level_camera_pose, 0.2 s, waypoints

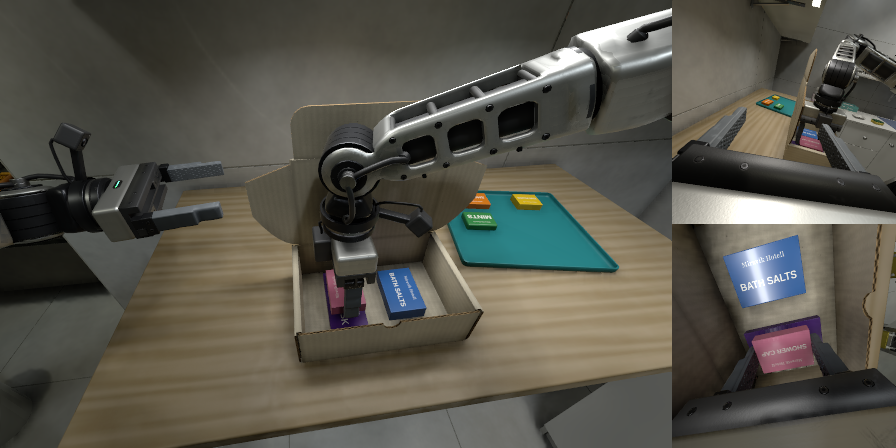R 16 347 266, 0 100 0, 14 0 -99, 69. L -170 213 332, 96 0 28, 28 0 -96, 100. Base. Head -4 40. Camera 1280, 0 64 77, 100 0 0
R504587317500600500514500401069 L458553333596500528528500404100 B500500500 E500500

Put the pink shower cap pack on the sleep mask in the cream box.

R504589317500600500514500401067 E501500
